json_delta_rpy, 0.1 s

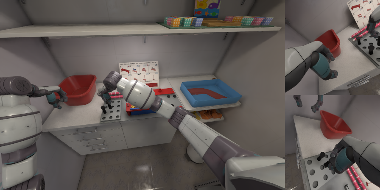R 659 183 1028, -1 0 -100, 75 66 -1, 23, tips 21 35 153, 30 80 154, 6 77 155. L 616 459 1092, -1 0 -100, -100 1 1, 43, tips 21 -26 153, 30 -89 155, 6 -90 154. Base. Head -8 42. Camera 116 -12 1551, 74 -10 -67, -14 -99 0

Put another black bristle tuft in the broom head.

{"right": {"position": {"x": 0.2, "y": -12.2, "z": 15.2}, "rotation": {"roll": 0.1, "pitch": -0.1, "yaw": -1.6}, "grip": 0.06}}
